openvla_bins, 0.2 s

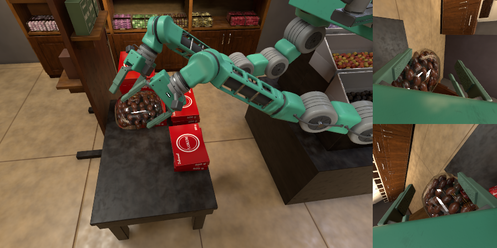R -220 -116 721, -57 79 21, 29 -5 96, 104. L -146 -38 628, -83 50 25, -56 -68 -47, 104. Base. Camera 940, 3 -67 -74

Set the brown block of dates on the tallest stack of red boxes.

128 128 128 128 128 128 255 128 128 128 128 128 128 255 128 127 128
